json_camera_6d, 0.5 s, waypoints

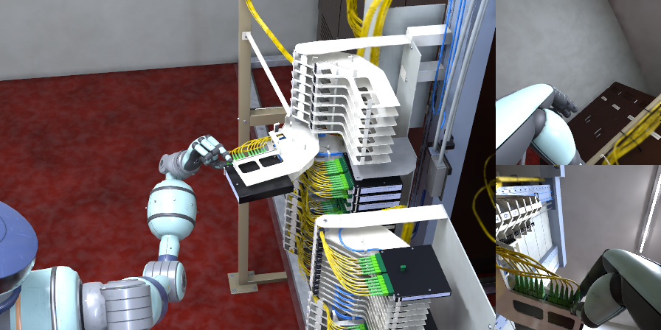R -47 -5 1923, 68 41 -60, -6 -79 -61, 0, tips 14 41 122, 16 58 126, 7 45 63, -10 43 56. L -641 -69 1818, 93 -26 25, 36 75 -56, 96, tips 15 12 123, 21 -106 124, 4 -106 125, -13 -107 122. Camera 2306, 1 -76 -65
{"right": {"position": [-0.047, -0.005, 1.923], "rotation": [0.727, -0.448, 0.520, -0.056, -0.794, -0.606], "gripper": 0.000, "thumb": [0.014, 0.041, 0.122], "index": [0.016, 0.058, 0.126], "middle": [0.007, 0.045, 0.063], "ring": [-0.010, 0.043, 0.056]}, "left": {"position": [-0.641, -0.069, 1.818], "rotation": [0.038, -0.610, -0.791, 0.357, 0.748, -0.559], "gripper": 0.096, "thumb": [0.015, 0.012, 0.123], "index": [0.021, -0.106, 0.124], "middle": [0.004, -0.106, 0.125], "ring": [-0.013, -0.107, 0.122]}}

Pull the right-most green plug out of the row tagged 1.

{"right": {"position": [-0.052, -0.011, 1.930], "rotation": [0.727, -0.448, 0.521, -0.057, -0.795, -0.604], "gripper": 0.000, "thumb": [0.022, 0.082, 0.095], "index": [0.028, 0.010, 0.090], "middle": [0.007, 0.045, 0.063], "ring": [-0.010, 0.043, 0.056]}, "left": {"position": [-0.642, -0.069, 1.820], "rotation": [0.037, -0.611, -0.791, 0.357, 0.747, -0.560], "gripper": 0.096, "thumb": [0.015, 0.012, 0.123], "index": [0.021, -0.106, 0.124], "middle": [0.004, -0.106, 0.125], "ring": [-0.013, -0.107, 0.122]}}
